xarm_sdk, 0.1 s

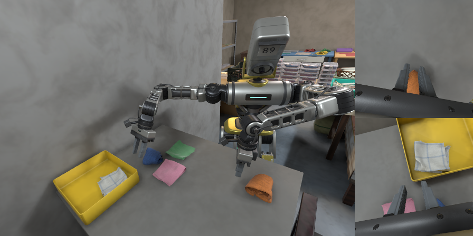R 422 -539 156, 38 -27 -88, -47 -88 7, 32. L 432 -104 112, 7 -14 -99, -99 10 -8, 20. Base. Camera 982 -187 637, -86 -23 -45, -22 97 -8
right.set_servo_cartesian([421.7, -539.4, 156.0, 175.6, -27.6, -26.2])
right.set_gripper_position(249)
left.set_servo_cartesian([431.9, -104.2, 111.6, -175.3, -7.6, -96.2])
left.set_gripper_position(154)
base.move(0.0, 0.0, 0.0)

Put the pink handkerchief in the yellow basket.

right.set_servo_cartesian([414.5, -525.4, 156.0, 175.2, -27.2, -19.5])
left.set_servo_cartesian([431.8, -104.2, 111.7, -175.3, -7.6, -96.2])
